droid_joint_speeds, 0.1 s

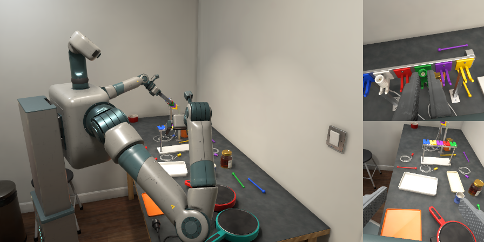R joints 17 54 32 144 -64 90 -2, 368 -262 420, 34 77 -54, 91 -42 -2, 128. L joints 64 54 -44 59 -97 58 -26, 838 562 278, 70 -24 -67, -32 -95 0, 15. Torso joints 776. Base. Camera -265 -1128 836, 55 77 -33, 81 -58 0

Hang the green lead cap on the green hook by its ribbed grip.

[0.00, 0.00, 0.00, 0.00, 0.00, 0.00, 0.00, 0.00, 0.01, 0.00, 0.00, 0.00, 0.00, 0.01, 0.01, 0.75, 0.000, 0.000, 0.000, 0.00]
